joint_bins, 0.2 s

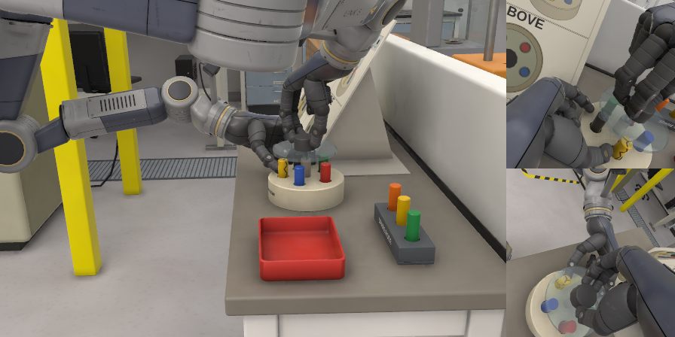R joints 13 79 -85 60 113 -77 -75, 493 30 103, 1 0 -100, -44 90 0, 26, tips 15 26 124, 24 68 126, 6 66 124, -10 42 56, -22 42 51. L joints 14 -10 -12 106 42 -41 20, 482 74 43, 32 -80 -52, -94 -34 -4, 31, tips 20 -15 124, 18 -80 126, 6 -44 72, -9 -41 65, -21 -40 58. Torso joints 651. Base. Camera 302 -734 332, 13 93 -34, 99 -15 -3

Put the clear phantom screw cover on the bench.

127 133 127 121 133 129 131 28 128 128 128 128 128 128 128 128 128 128 128 128 128 128 128 128 128 128 128 128 128 128 98 128 128 128 128 128 128 128 128 128 128 128 128 128 128 128 128 128 128 128
